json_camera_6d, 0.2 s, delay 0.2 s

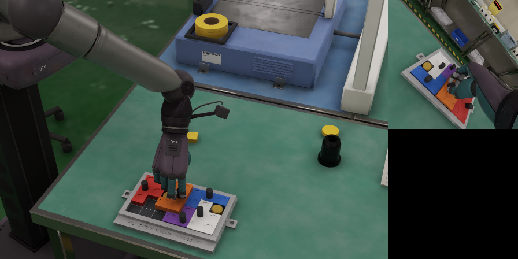R -31 137 1299, 2 74 67, -13 67 -73, 7, tips 15 37 125, 23 60 124, 3 58 121, -10 40 66, -21 39 60. Base. Camera 980, -2 -77 -63
{"arm": {"position": [-0.031, 0.137, 1.299], "rotation": [0.991, 0.072, -0.116, -0.135, 0.667, -0.733], "gripper": 0.007, "thumb": [0.015, 0.037, 0.125], "index": [0.023, 0.060, 0.124], "middle": [0.003, 0.058, 0.121], "ring": [-0.010, 0.040, 0.066], "little": [-0.021, 0.039, 0.060]}, "base": [0.000, 0.000, 0.000]}

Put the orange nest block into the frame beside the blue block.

{"arm": {"position": [-0.030, 0.142, 1.304], "rotation": [0.991, 0.072, -0.116, -0.135, 0.667, -0.733], "gripper": 0.000, "thumb": [0.015, 0.050, 0.121], "index": [0.022, 0.054, 0.122], "middle": [0.004, 0.052, 0.119], "ring": [-0.010, 0.040, 0.066], "little": [-0.021, 0.039, 0.060]}, "base": [0.000, 0.000, 0.000]}
